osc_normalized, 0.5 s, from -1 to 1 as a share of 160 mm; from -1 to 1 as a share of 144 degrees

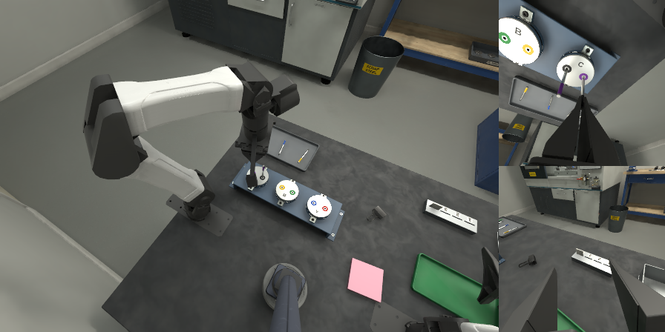R 283 -368 128, 80 53 -27, 58 -81 14, 75. L 220 211 117, 24 9 -97, -32 95 1, 4. Camera -99 36 633, 48 28 -83, 51 -86 0

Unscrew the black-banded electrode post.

[0.000, 0.000, 0.000, 0.000, 0.000, 0.000, -1.00, -0.003, 0.004, 0.001, -0.002, -0.005, 0.377, 1.00]
